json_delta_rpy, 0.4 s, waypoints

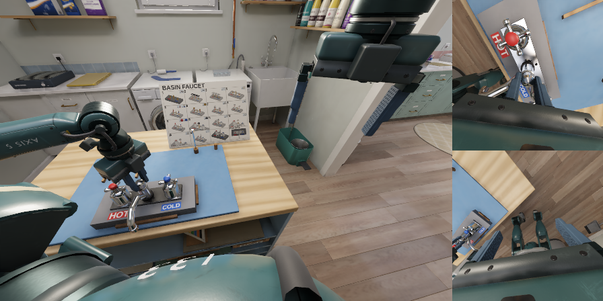R 388 -66 358, 0 0 -100, 0 -100 0, 110. L 283 359 128, 0 0 -100, 100 -8 0, 26. Base. Camera 109 28 491, 71 25 -66, 33 -94 0

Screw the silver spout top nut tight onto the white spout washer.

{"right": {"position": {"x": 0.0, "y": 0.1, "z": -0.4}}, "left": {"position": {"x": 0.0, "y": 0.0, "z": 0.1}, "rotation": {"roll": -0.4, "pitch": 0.3, "yaw": -48.0}, "grip": 0.15}, "base": {"forward": 0.1, "left": 0.0, "turn_left": 0.0}}
